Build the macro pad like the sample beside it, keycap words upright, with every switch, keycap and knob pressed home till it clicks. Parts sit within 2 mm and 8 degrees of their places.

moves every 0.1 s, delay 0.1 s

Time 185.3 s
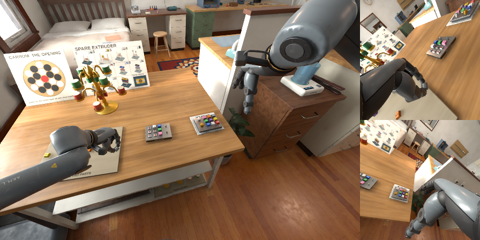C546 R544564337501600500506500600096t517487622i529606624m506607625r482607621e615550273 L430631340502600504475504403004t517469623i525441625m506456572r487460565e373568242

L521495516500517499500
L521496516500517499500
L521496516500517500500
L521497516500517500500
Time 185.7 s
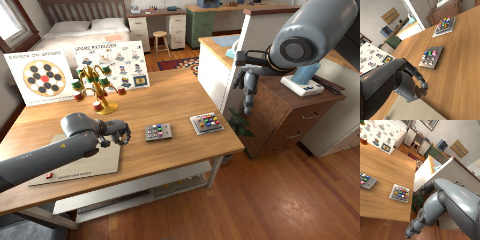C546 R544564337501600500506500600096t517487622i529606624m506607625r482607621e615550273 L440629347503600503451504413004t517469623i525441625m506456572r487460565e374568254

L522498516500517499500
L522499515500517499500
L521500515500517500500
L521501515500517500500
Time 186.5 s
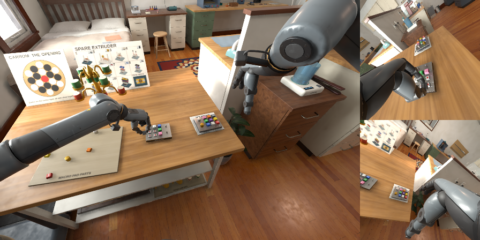C546 R544564337501600500506500600096t517487622i529606623m506607625r482607621e615550273 L458630361504600501414504449004t517469623i525441625m506456572r487460565e387576277

L507511505501505499500
L501510501
L499506499500500500500
hold
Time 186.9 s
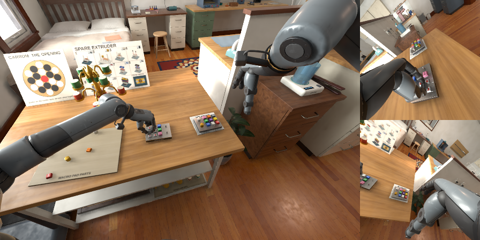C546 R544564337501600500506500600096t517487622i529606623m506607625r482607621e615550273 L461634363505600501411505455004t517469623i525441625m506456572r487460565e389579278

L500500500
hold
L500500500
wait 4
L500503500501500501500
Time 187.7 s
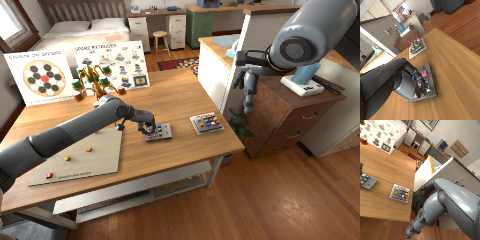C546 R544564337501600500506500600096t517487622i529606624m506607625r482607621e615550273 L461635363505600501411504455004t517469623i525441625m506456572r487460565e389579278

L501506500502499501500
L501507500
L500506500
L499504500
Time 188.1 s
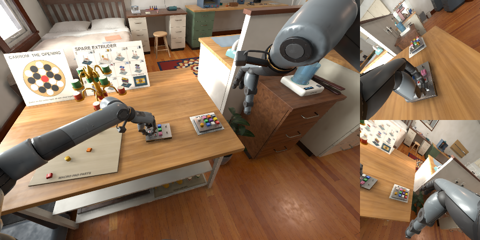C546 R544564337501600500506500600096t517487622i529606623m506607625r482607621e615550273 L461637363504600503411504455004t517469623i525441625m506456572r487460565e389580278

hold
hold
hold
hold
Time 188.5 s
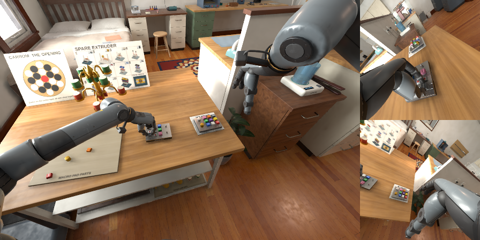C546 R544564337501600500506500600096t517487622i529606624m506607625r482607621e615550273 L461638363504600503411504455004t517469623i525441625m506456572r487460565e389580278

hold
hold
Lt500499500i500501500
Lt500501500i500501500
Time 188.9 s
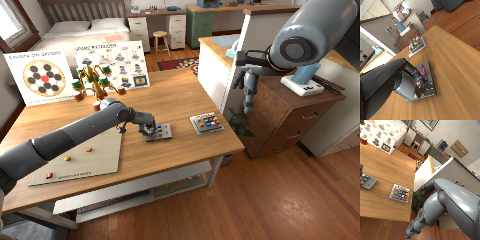C546 R544564337501600500506500600096t517487622i529606624m506607625r482607621e615550273 L461638363504600503411504455004t517469623i525441625m506456572r487460565e389580278

Li500499500
Lt500502500i500498500
L500497500t500502500i500497500
L500494500t500503500i500496500
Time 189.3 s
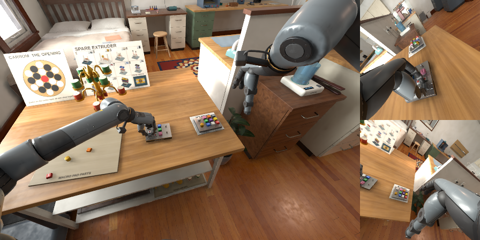C546 R544564337501600500506500600096t517487622i529606624m506607625r482607621e615550273 L461637363504600503411504455007t517471624i525439625m506456572r487460565e389580278

L497493499499500500500t500501500i500496500m500500502r500500501
L493494498t500499500r500500502
L489496497498500500500t500499500m500500502
L488500497497500500500
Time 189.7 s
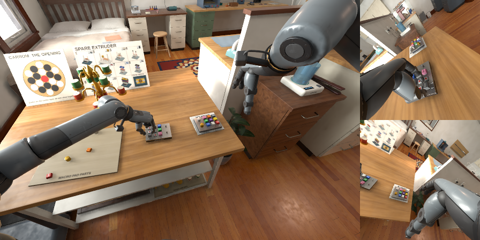C546 R544564337501600500506500600096t517487622i529606623m506607625r482607621e615550273 L458635362504600501411504454010t517472624i525435625m506456574r487460566e388578277

L492506498m500500501
L497511499e500500500
L500514499
L499518499i500499500
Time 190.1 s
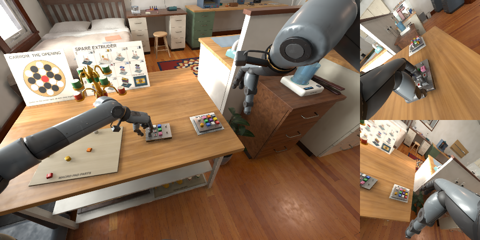C546 R544564337501600500506500600096t517487622i529606624m506607625r482607621e615550274 L456636362505600501411504454009t517472624i525437625m506456575r487460566e387578278

L498519499
hold
Li500496502
Li500495502
Li500494502
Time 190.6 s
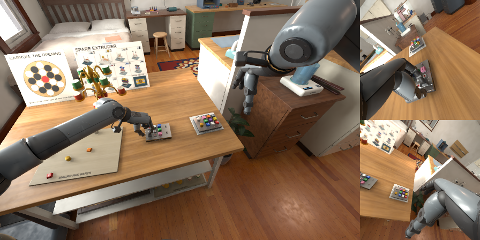C546 R544564337501600500506500600096t517487622i529606623m506607625r482607621e615550274 L457637363506600501411506455008t517472624i525439624m506456575r487460566e387579278

hold
Li500493502
Li501493503
L496516498
L496511498i501492503
L496507499
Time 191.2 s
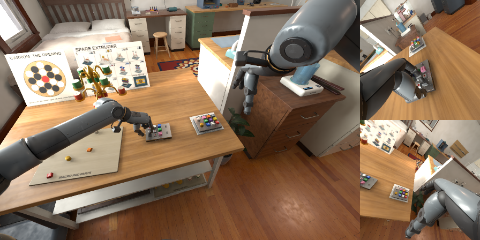C546 R544564337501600500506500600096t517487622i529606624m506607625r482607621e615550274 L456636363505600501411505454009t517472624i525437625m506456575r487460566e387578278

L498503499
L499499500
L500496500
L500494500i500498500
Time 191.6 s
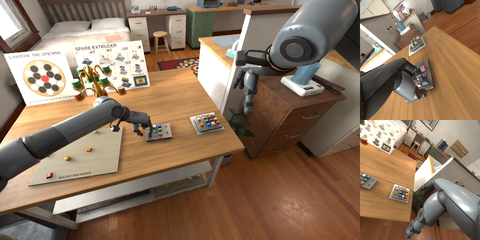C546 R544564337501600500506500600096t517487622i529606624m506607625r482607621e615550273 L456635361504600499411503454012t517472624i525431627m506456575r487460566e387577277

L500495500i500504499
Li500505499
Li500504499
hold
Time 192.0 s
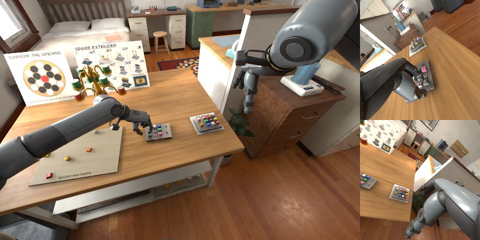C546 R544564337501600500506500600096t517487622i529606624m506607625r482607621e615550273 L456634361504600499411503454010t517472624i525435625m506456575r487460566e387577277

hold
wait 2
L500497500
L501494500
L505489504500501500500
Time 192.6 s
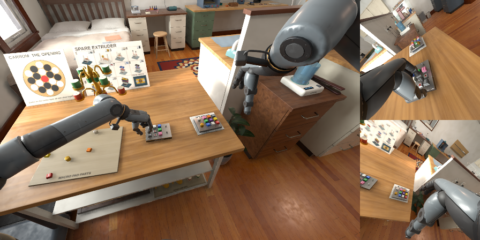C546 R544564337501600500506500600096t517487622i529606623m506607625r482607621e615550273 L456633362504600499411503454009t517472624i525436625m506456575r487460566e387576277

L511486509
L520486516500502500500
L526491520500503500500
L522502517
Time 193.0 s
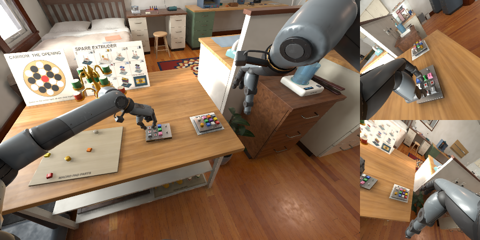C546 R544564337501600500506500600096t517487622i529606624m506607625r482607621e615550273 L464628368504600499410503457009t517472624i525436625m506456575r487460566e393577285

L513512511500501500500
L506515504500501500500
L501512500
L499507499
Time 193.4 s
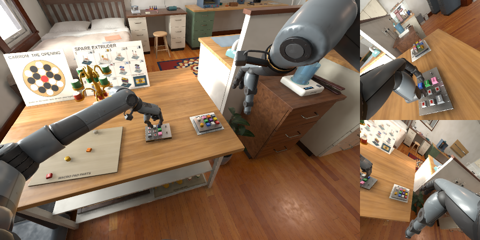C546 R544564337501600500506500600096t517487622i529606623m506607625r482607621e615550273 L467633371504600499409503458009t517472624i525436625m506456575r487460566e397580288

hold
hold
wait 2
L502503500
L503506500
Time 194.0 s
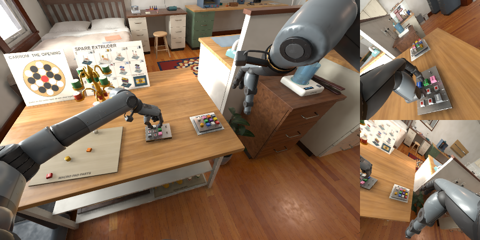C546 R544564337501600500506500600096t517487622i529606623m506607625r482607621e615550273 L467634371504600499409503458009t517472624i525436625m506456575r487460566e397580287

L502507500
L501506500
L501505500
L500505500
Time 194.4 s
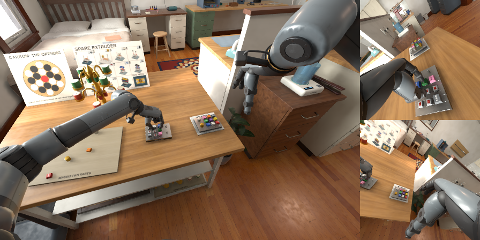C546 R544564337501600500506500600096t517487622i529606624m506607625r482607621e615550273 L468636371504600499409503458009t517472624i525436625m506456575r487460566e398581288

L499506500
hold
hold
Li500498501
Li500497501
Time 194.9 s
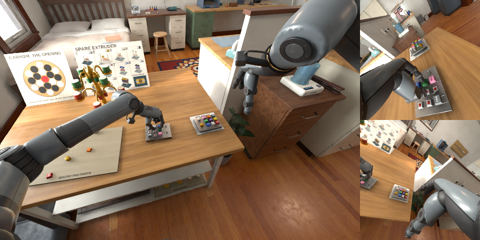C546 R544564337501600500506500600096t517487622i529606624m506607625r482607621e615550274 L468636371504600499409504458009t517472624i525437625m506456575r487460566e398581288

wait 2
L499503499i500496501
L499501500
L499500500
L500498500
L500496500i500497500
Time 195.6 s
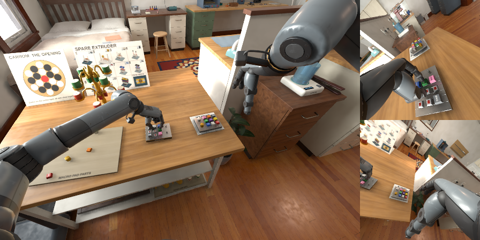C546 R544564337501600500506500600096t517487622i529606623m506607625r482607621e615550273 L468636371504600499409503458010t517472624i525435625m506456575r487460566e398581288

L500494500i500500499
Li500502500
Li500502500
hold
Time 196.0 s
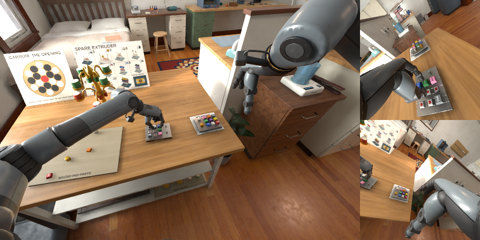C546 R544564337501600500506500600096t517487622i529606624m506607625r482607621e615550273 L468634371504600499409503458010t517472624i525435625m506456575r487460566e398580288

hold
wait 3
L497501499
L495503499
L496504499
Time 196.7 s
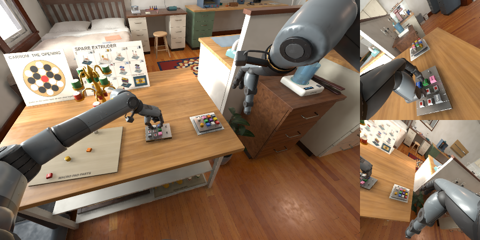C546 R544564337501600500506500600096t517487622i529606624m506607625r482607621e615550273 L467635371504600499409503458009t517472624i525436625m506456575r487460566e397581287

L498505499
L500506500
L500505500
L499505500
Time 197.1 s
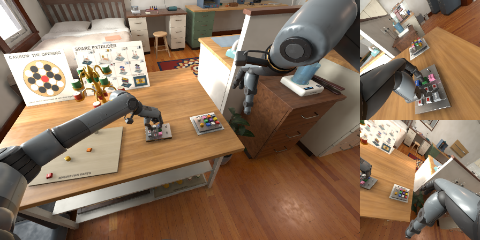C546 R544564337501600500506500600096t517487622i529606623m506607625r482607621e615550274 L467636371504600499409503458009t517472624i525437625m506456575r487460566e397581287

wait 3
Li500498501
hold
hold
L499502499i500497501
L499499500
L500493500
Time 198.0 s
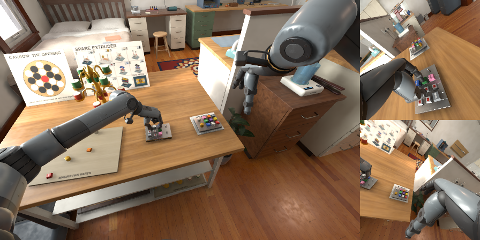C546 R544564337501600500506500600096t517487622i529606623m506607625r482607621e615550273 L467636371504600499409503458009t517472624i525436625m506456575r487460566e397581287

L499487500i500498500
L491483499500497500500i500501499
L481483499500492500500e484487491
L468487498500488500500
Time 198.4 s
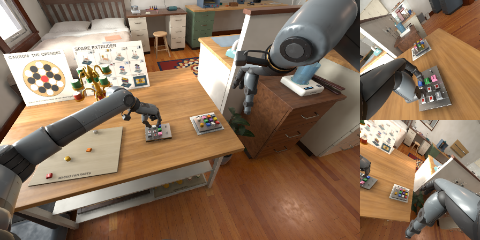C546 R544564337501600500506500600096t517487622i529606624m506607625r482607621e615550273 L462629370504600499412503453009t517472624i525435625m506456575r487460566e393577285

L459491497500485500500
L456494497500483500500
L456496498500483500500
L455497498500483500500
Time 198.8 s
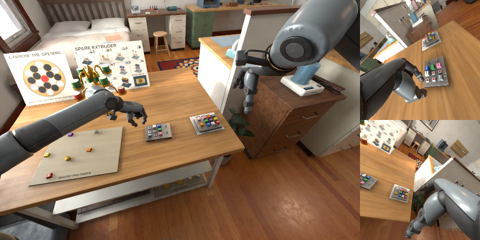C546 R544564337501600500506500600096t517487622i529606623m506607625r482607621e615550273 L444626369504600500426503433009t517472624i525436625m506456575r487460566e384572275

L456498498500483500500
L455500497500482501500
L455501497501483501500
L456501498501483500500
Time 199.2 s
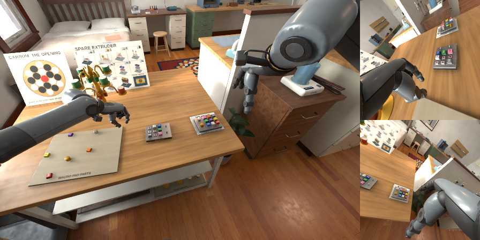C546 R544564337501600500506500600096t517487622i529606624m506607625r482607621e615550273 L424626368504600502446503416009t517472624i525436625m506456575r487460566e377566265

L456502498500483500500
L455502497500483501500e493486486
L455503497500483501500e494487487
L456503497500483500500e495489488
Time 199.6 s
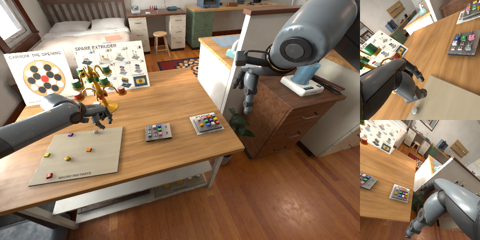C546 R544565337501600500506500600096t517487622i529606623m506607625r482607621e615550273 L404627367503600503469503405009t517472624i525436625m506456575r487460566e374561258

L456504497500483500500
L455504498501483501500
L456505498501483501500
L456506497500482501500
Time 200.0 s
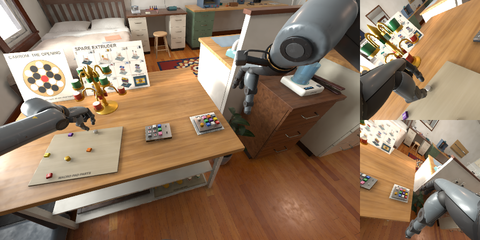C546 R544564337501600500506500600096t517487622i529606623m506607625r482607621e615550273 L385629366502600504495504400009t517472624i525436625m506456575r487460566e373558253

L456507497500482500500
L456509497500483500500
L458510498500484501500
L465513498500486501500
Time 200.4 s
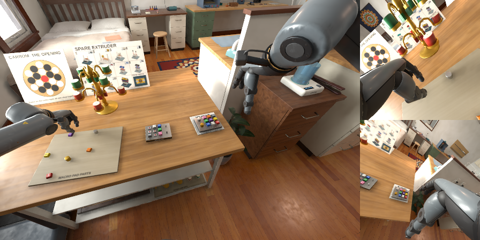C546 R544564337501600500506500600096t517487622i529606623m506607625r482607621e615550273 L366632365501600504521504402009t517472624i525436625m506456575r487460566e373560252

L474514498500490501500
L486514499500495501500
L496511500
L500507500
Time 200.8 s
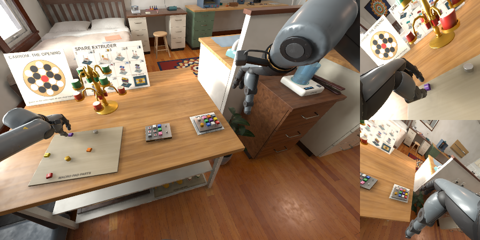C546 R544564337501600500506500600096t517487622i529606623m506607625r482607621e615550273 L358638364500600504531504405009t517472624i525436625m506456575r487460566e373565253

hold
hold
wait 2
L500503501
L500506502
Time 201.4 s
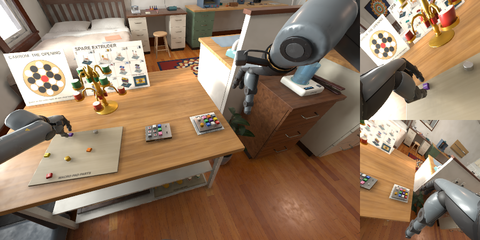C546 R544564337501600500506500600096t517487622i529606623m506607625r482607621e615550273 L358639364500600504530504405009t517472624i525436625m506456575r487460566e374566253

L500508502
L500507501
L500504500
hold
